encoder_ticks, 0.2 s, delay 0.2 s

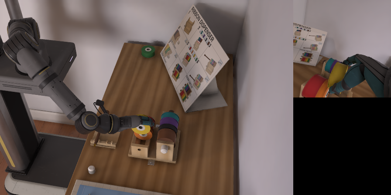R joints 65 62 33 77 53 47 -84, 558 -219 121, 27 57 -78, 94 1 33, 62, tips 12 2 106, 18 77 106, 3 77 105. Torso joints 575. Base. Camera 721 -986 1024, -13 70 -70, 98 18 0
2792,2757,2420,2921,2648,2583,1091,62,12,2,106,18,77,106,3,77,105,575,0,0,2048

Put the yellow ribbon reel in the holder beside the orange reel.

2789,2769,2418,2904,2646,2588,1095,48,15,44,98,17,47,102,4,62,104,575,0,0,2048
